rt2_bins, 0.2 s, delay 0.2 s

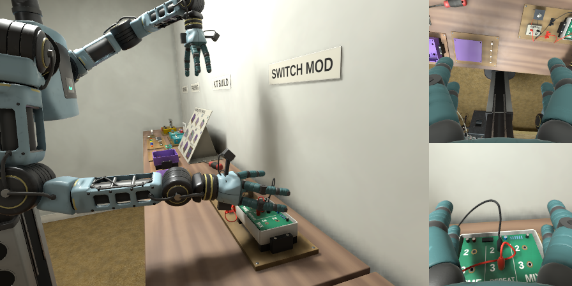R 549 -381 121, 97 -18 -19, -18 -98 0, 112, tips 19 -67 131, 19 66 131, -19 66 131, -19 -66 131. L 519 -5 435, 0 0 -100, 0 -100 0, 112, tips 19 66 131, 19 -66 131, -19 -66 131, -19 66 131. Base. Camera 235 -852 361, 35 91 -21, 92 -37 -7

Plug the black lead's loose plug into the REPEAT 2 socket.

0 110 131 144 128 128 128 0 128 128 128 128 128 128 128 128 128 128 128 128 128 128 128 128 128 128 0 128 128 128 128 128 128 128 128 128 128 128 128 128 128 128
